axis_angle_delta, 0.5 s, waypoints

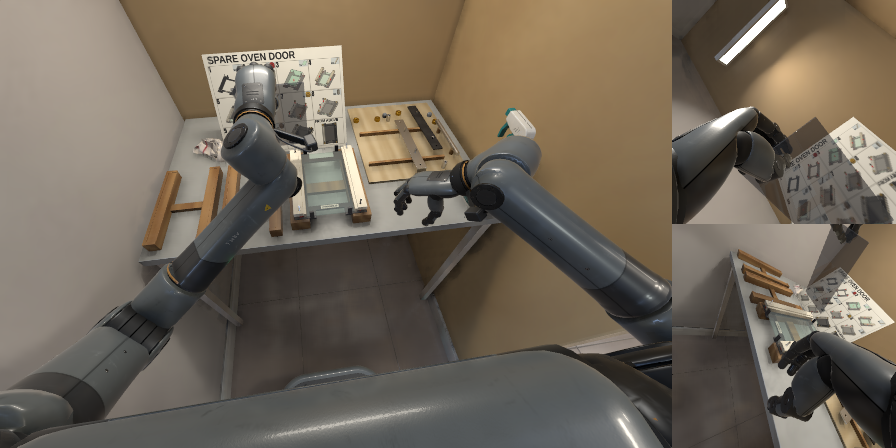R 449 -240 98, 0 0 -100, 71 71 -1, 43, tips 17 17 124, 26 76 125, 6 77 125, -15 76 121. L 660 52 287, 80 0 -59, -59 0 -80, 0, tips 17 -46 120, 25 -60 124, 6 -59 124, -14 -43 56. Base. Camera 122 -10 569, 57 -8 -82, -14 -99 0

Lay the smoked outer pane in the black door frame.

right position: -0.1 0.0 0.0; rotation: 0.88 -0.46 0.08 0.1; gripper: 4.3; thumb: 0.0 0.0 0.0; index: 0.0 0.0 0.0; middle: 0.0 0.0 0.0; ring: 0.1 -0.1 0.0
left position: 0.5 -9.9 -1.2; rotation: -0.07 -0.69 -0.72 0.7; thumb: 0.4 -2.0 -1.0; index: -0.1 1.8 -0.8; middle: 0.0 1.6 -1.0; ring: 0.0 0.0 0.0
base: 0.0 0.0 0.0
